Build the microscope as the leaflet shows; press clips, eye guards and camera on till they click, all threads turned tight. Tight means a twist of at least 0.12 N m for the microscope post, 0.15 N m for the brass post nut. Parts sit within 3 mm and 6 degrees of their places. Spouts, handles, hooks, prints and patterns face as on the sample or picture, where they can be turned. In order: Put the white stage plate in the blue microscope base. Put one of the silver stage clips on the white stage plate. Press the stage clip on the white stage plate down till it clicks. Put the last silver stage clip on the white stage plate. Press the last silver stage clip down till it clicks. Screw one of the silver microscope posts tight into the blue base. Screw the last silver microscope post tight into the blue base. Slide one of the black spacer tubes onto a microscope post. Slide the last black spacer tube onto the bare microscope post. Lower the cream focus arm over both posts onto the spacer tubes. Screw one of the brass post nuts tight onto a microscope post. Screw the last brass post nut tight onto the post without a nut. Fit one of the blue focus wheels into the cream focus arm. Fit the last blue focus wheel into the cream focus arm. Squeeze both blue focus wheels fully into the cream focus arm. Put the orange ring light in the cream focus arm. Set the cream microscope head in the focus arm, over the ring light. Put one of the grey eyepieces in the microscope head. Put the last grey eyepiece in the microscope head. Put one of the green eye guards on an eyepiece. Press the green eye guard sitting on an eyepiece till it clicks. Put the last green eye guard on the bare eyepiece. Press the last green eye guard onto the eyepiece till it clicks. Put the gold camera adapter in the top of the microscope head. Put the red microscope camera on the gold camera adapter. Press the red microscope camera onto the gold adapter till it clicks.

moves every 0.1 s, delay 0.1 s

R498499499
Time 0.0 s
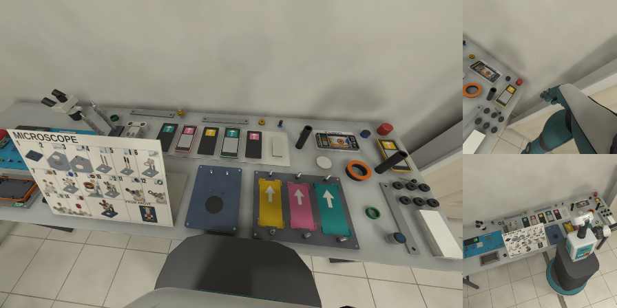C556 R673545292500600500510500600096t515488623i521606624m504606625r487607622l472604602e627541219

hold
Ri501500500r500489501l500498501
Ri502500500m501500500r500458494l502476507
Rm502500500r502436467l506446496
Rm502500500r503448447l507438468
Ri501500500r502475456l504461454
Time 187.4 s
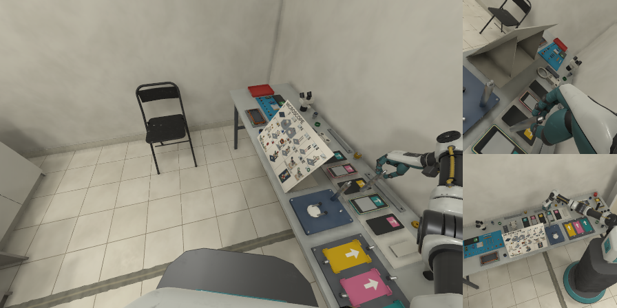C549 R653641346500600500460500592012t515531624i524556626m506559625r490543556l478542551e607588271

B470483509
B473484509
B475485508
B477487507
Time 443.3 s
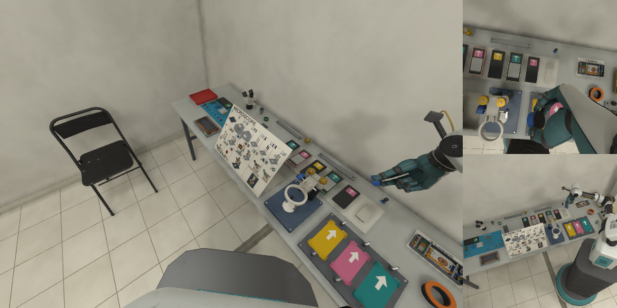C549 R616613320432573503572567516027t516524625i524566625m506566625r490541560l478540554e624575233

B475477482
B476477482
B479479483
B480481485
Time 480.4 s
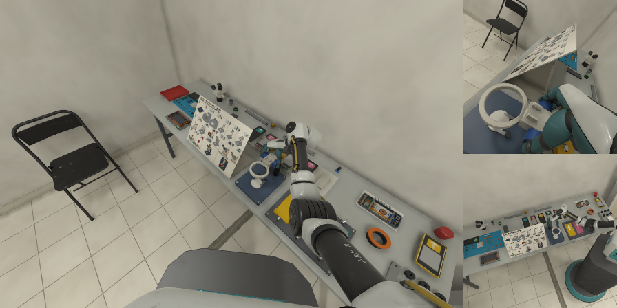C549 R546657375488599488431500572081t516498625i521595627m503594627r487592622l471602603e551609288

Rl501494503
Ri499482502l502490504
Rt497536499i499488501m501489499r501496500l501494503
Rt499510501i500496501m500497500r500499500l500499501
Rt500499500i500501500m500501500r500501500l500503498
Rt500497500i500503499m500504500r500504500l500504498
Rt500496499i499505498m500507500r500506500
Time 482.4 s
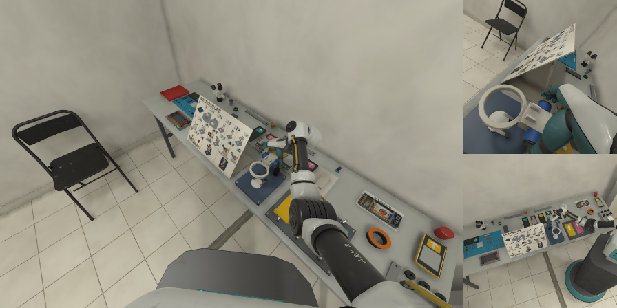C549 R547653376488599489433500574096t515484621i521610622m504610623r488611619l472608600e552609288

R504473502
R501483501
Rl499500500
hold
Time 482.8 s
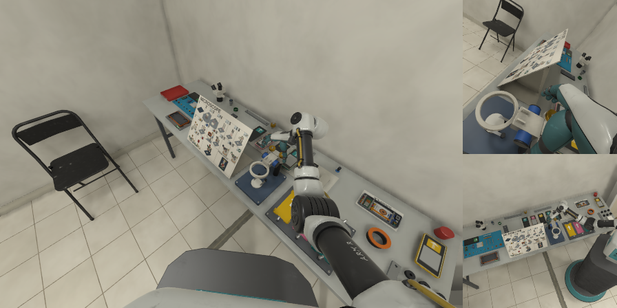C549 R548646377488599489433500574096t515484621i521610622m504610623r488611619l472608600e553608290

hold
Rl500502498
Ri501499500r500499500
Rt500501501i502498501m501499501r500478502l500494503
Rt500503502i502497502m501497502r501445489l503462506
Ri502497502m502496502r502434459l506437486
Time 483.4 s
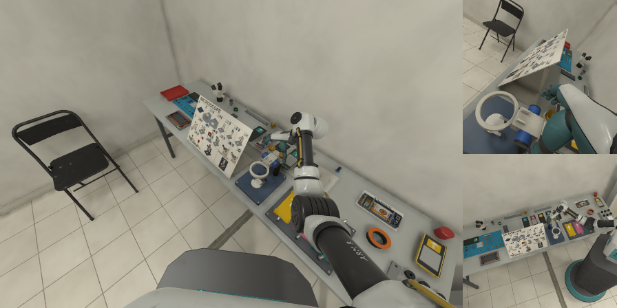C549 R548646377488599489433500574096t515484622i522609623m505609624r488586621l473596607e553608290

Rt501503502r502454448l506443461
Rr502483461l504470456
Rr501498485l501494473
Rt500501500l500500489
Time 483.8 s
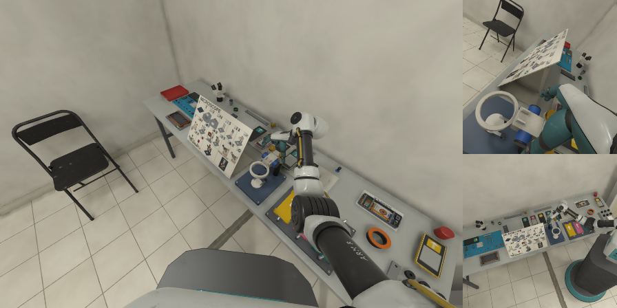C549 R548646377488599489433500574096t516488623i524606624m506606625r490540570l479538565e553608290

R500496499500501500500t499504501i500495501m500495500r500500496l500501495
R503483496500503500500r500500498l501500498
R508472492500505500500r500500498l500500498
R519477484500511499500r500500499
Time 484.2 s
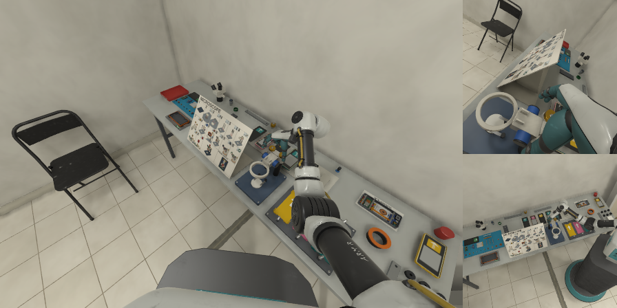C549 R549643376487599489435500576096t515491624i524602625m506602625r490540567l479539561e553608289

R529493475499517498500
R535507470499521498500
R537512469499522498500
R537514470499521498500
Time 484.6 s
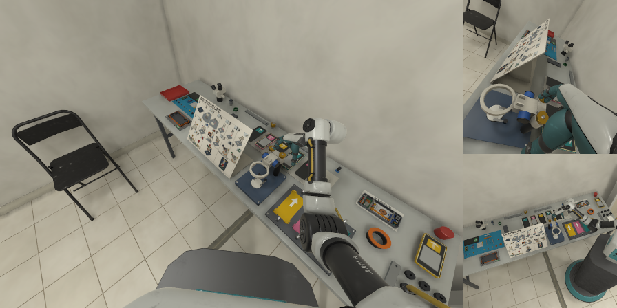C549 R560641367487599491453501588095t515492624i524601625m506602625r490540566l478539559e558615281

R537515470499521498500
R536515470499521498500
R537514470499522498500
R537513470499522498500
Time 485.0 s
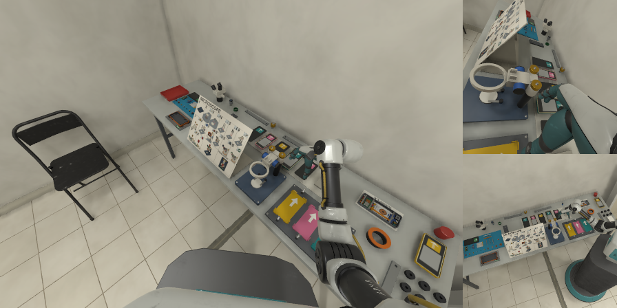C549 R575647356487599494480503598095t515492624i524601625m506602625r490540566l478539559e566623265

R536514470500521497500
R536514470500521497500
R536514470499521498500
R537514471499522498500
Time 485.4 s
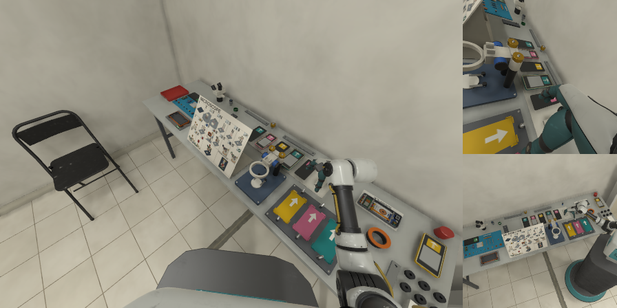C549 R589653346489599497508504600095t515492624i524601625m506602625r490540566l478539559e575626250

R537515471499522498500
R536514471499522497500
R536514470499521498500
R536514471499521498500
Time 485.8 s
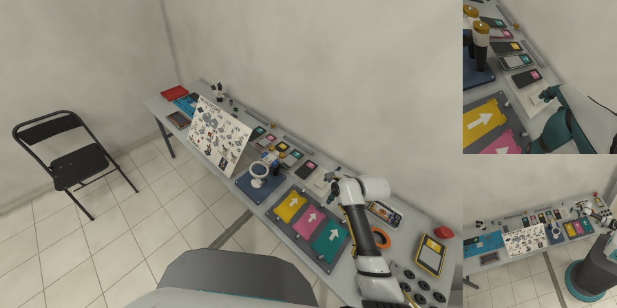C549 R605660333491600499540505592095t515492624i524601625m506602625r490540566l478539559e585624233

R537514471499522498500
R537514471499522497500
R537514471499522497500
R536514471499521497500
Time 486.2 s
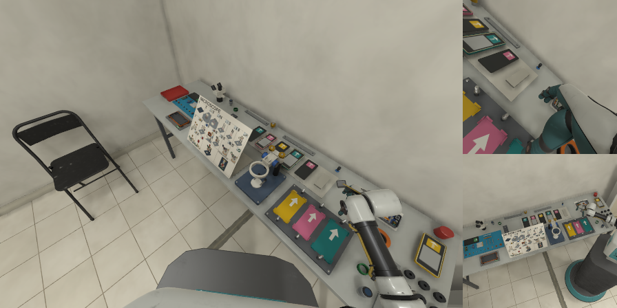C549 R618665324493600500562504579095t515492624i524601625m506602625r490540566l478539559e591620226

R536515471499522498500
R536515471500522498500
R537514471500522498500
R536514471499521498500
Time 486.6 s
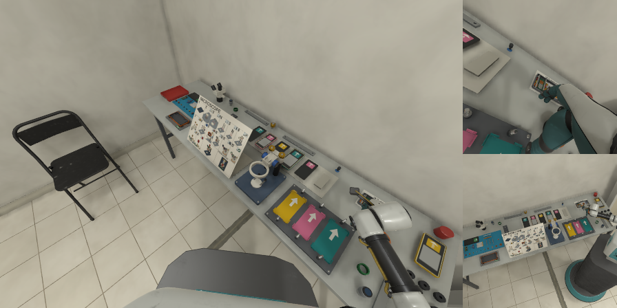C549 R634672311496600501584502555095t515492624i524601625m506602625r490540566l478539559e597615218

R536514472499521498500
R534513473499521497500
R531511476499519497500
R524509480499515498500
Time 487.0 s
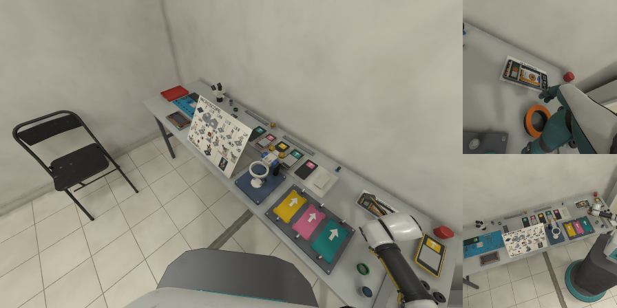C549 R646677302499600501594501533095t515492624i524601625m506602625r490540566l478539559e599613217

R517506487499510499500
R509502493499506499500
hold
hold
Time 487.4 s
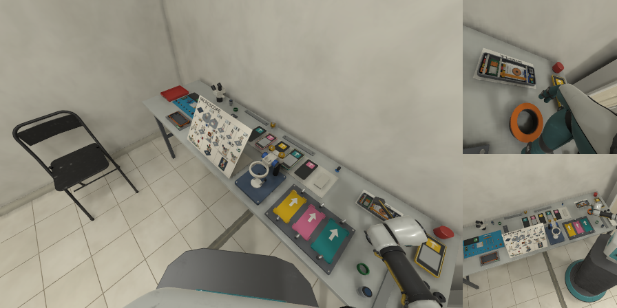C549 R653679297500600500598500520095t515492624i524601625m506602625r490540566l478539559e599612217

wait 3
R499499501
hold
R499499501
R499499501
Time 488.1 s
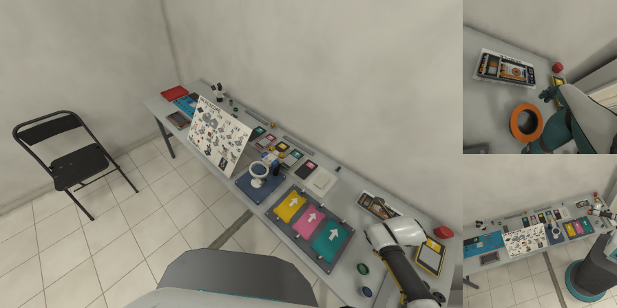C549 R653679297500600500598500521095t515492624i524601625m506602625r490540566l478539559e599613218

hold
hold
R499508502
R500517503501500501500
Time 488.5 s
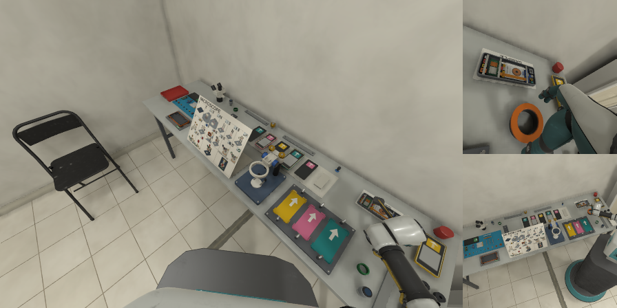C549 R653680297501600500598499521095t515492624i524601625m506602625r490540566l478539559e599613218

R499522503
R499518502
R498511501
hold
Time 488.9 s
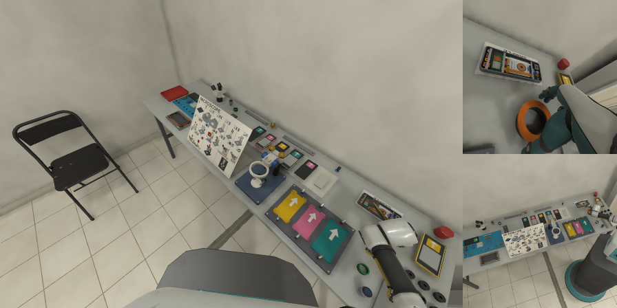C549 R653688298499600501598501521095t515492624i524601625m506602625r490540566l478539559e594617222

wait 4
R500498500
hold
hold
hold
Rt500506500i500493500m500494500
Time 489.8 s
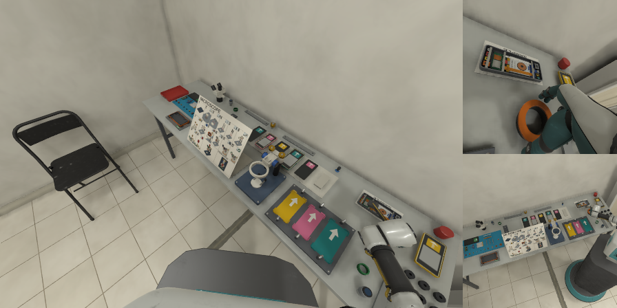C549 R653688298499600501598500521095t515492624i524601625m506602625r490540566l478539559e594617222

hold
Rt500506500i500494500m500494500
Rt500505500i500494500m500494500
Rt500506500i500494500m500494500
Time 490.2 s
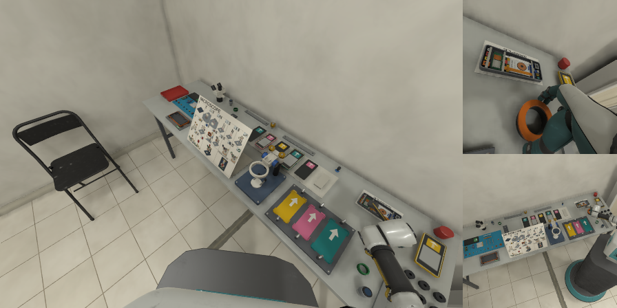C549 R653688298500600501598500521081t515498624i523594625m506595625r490540566l478539559e594617222

Rt500506500i500494500m500495500
Rt500503500i500498500m500499500
R499498500t500508501i500497501m500498500r500501499
Rt501513501i500494501m500496500r500500497l501500497
Rm500495500
Ri499493500m500494500r500500497
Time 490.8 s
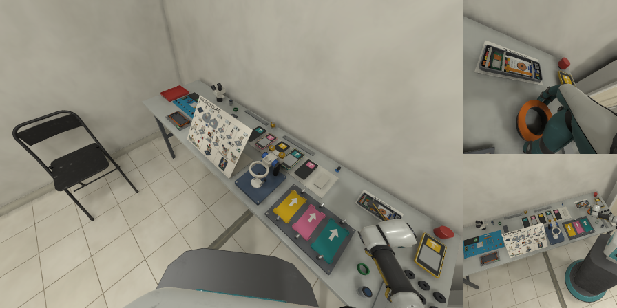C549 R653688298500600501598500521076t515501624i524591625m506592625r490540564l479539558e594617222

Rr500500497l501501497
Rr500500497
Rr500500497
Rr500500497l500500498
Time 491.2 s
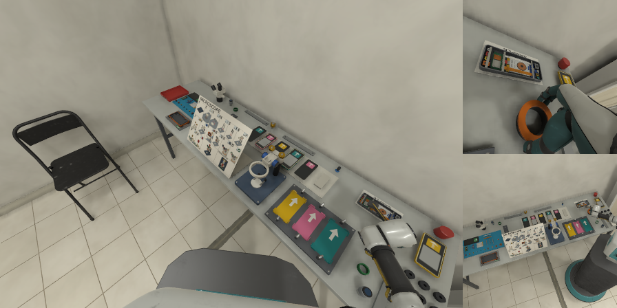C549 R653688298500600501598500521076t515501624i524591625m506592625r491540560l479540554e594617222

hold
R499495500r500501497l500500498
R499489500
R499478501
R499466501499499500500t500512501r499501499l500501499
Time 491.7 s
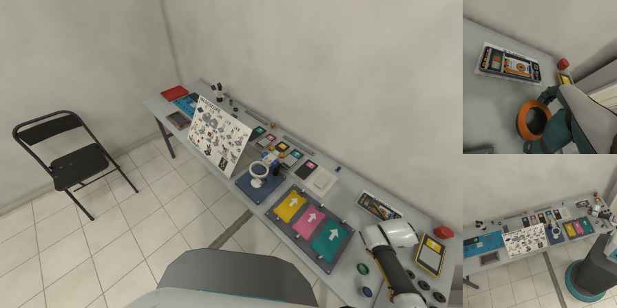C549 R653684298500600501598500521076t515501624i524591625m506592625r491541557l479540552e596616220

R495457506499494500500
R488454515500488500500
R481454524500482500500r500502499l500501499
R478456527500479500500
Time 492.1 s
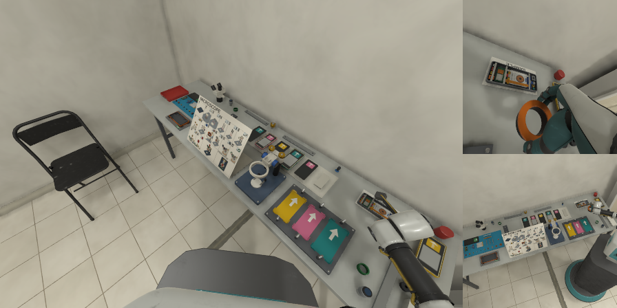C549 R649668303500600501594500533076t515500624i524591625m506592625r490542556l478541551e605607216

R477457529500478500500
R478458528500478500500
R479459528500479500500
R480461526500480500500
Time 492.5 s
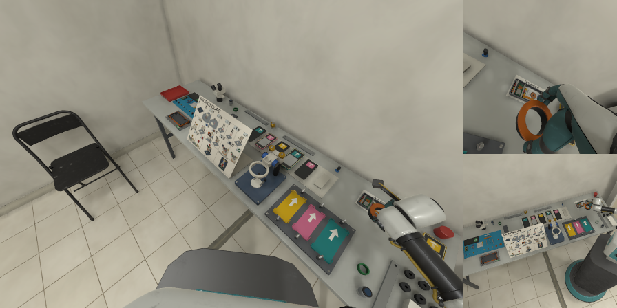C549 R641653313500600500581500559076t515500624i524591625m506591625r490543556l478542551e612598217

R482467522500483500500
R486474517500487500500
R491483511500492500500
hold
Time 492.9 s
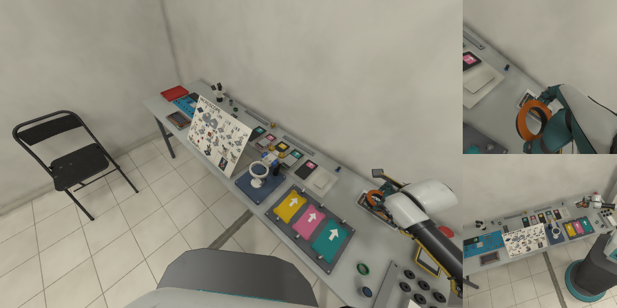C549 R636643320500600500569500573076t515500624i524591625m506592625r490543556l478542551e616593220

R498497502
hold
hold
R499498500
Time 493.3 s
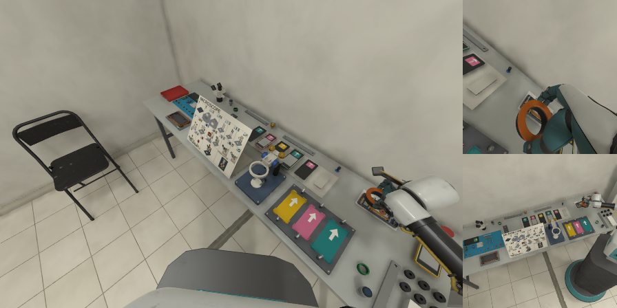C549 R636642320500600500568500573076t515500624i524591625m506592625r490543556l478542551e616593221

hold
B499502504
B497507515
B493515531
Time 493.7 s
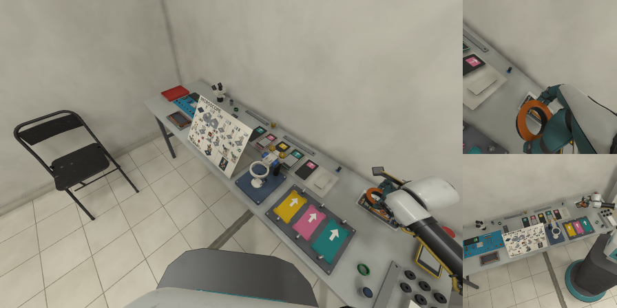C549 R635642320500600500568500573076t515500624i524591625m506592625r490543556l478542551e615592220

B489523548
B486529561
B484532568
B483534572
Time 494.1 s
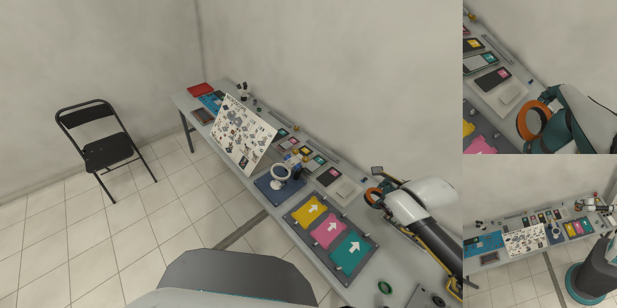C549 R635642320500600500568500573076t515500624i524591625m506592625r490543556l478542551e616593220

B483533572
B484530565
B486526556
B490519541
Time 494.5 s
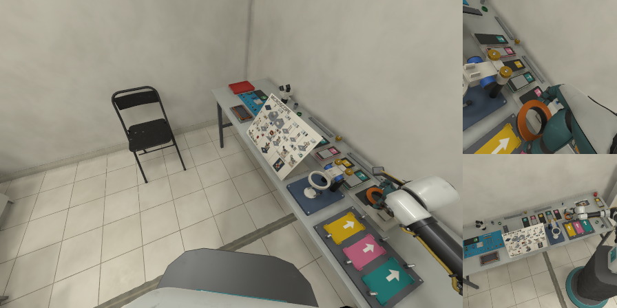C549 R637642320500600500568500573076t515500624i524591625m506592625r490543556l478542551e617593220

B495511525
hold
hold
hold
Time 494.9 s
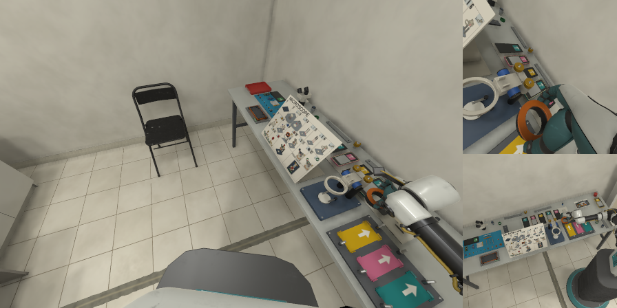C549 R637642320500600500568500573076t515500624i524591625m506592625r490543556l478542551e617592221

hold
hold
hold
hold
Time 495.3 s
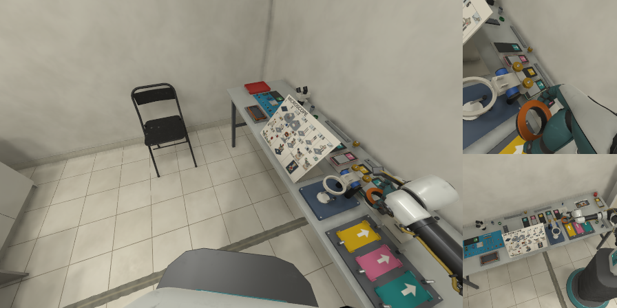C549 R636642320500600500568500573076t515500624i524591625m506592625r490543556l478542551e616593220

hold
hold
R492496507500495500500t501514501i499492501m500494500
R484493514500490500500t501517501m500493500
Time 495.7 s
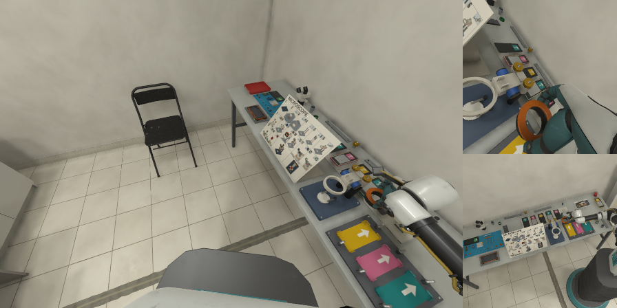C549 R636642320500600500568500573076t515500624i524591625m506592625r490543556l478542551e616593220

R475490522500484500500t501517500i499491500
R472490526500482500500
R470492528500480500500
R470497528499481500500
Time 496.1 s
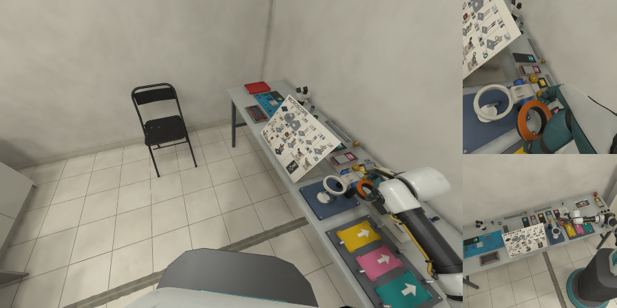C549 R626639330500600500549500587075t515501624i523591625m506592625r490543556l478542551e609604229

R469503528499481499500
R469508528500481498500
R473514524500483498500
R479518518500487499500
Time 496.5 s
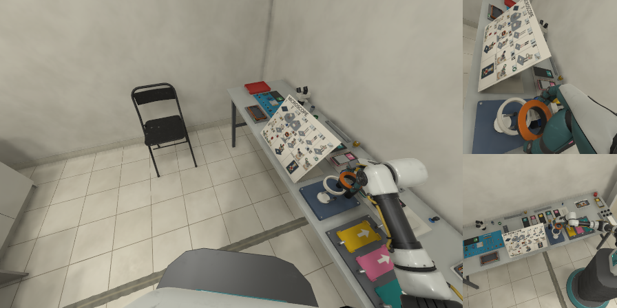C549 R615642340501600499526500597075t515501624i523591625m506592625r490543556l478542551e596616241

R487520510500492499500
R493518504
R498511501500499500500
R499504499
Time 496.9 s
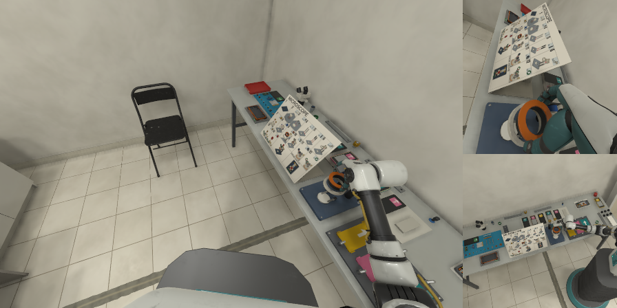C549 R611650343502600499519501598075t515501624i523591625m506592625r490543556l478542551e590620243

hold
hold
hold
R499498500
R499499501500500499500
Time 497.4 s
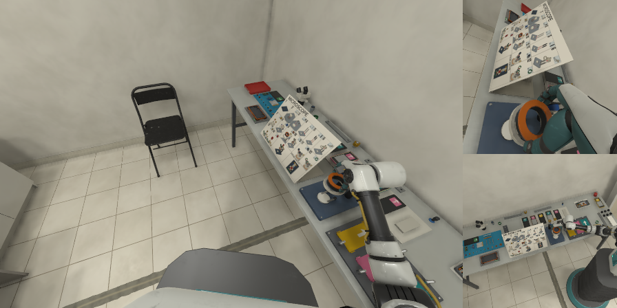C549 R612650343502600499519501598075t515501624i523591625m506592625r490543556l478542551e590620243

R499500501
R498501500
R498502500
R499503499
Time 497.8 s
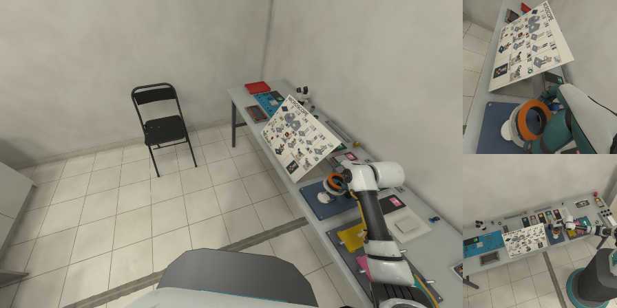C549 R612651343502600499519501598075t515501624i523591625m506592625r490543556l478542551e589620244

R499504500
R499504499
R498504499
R499504499
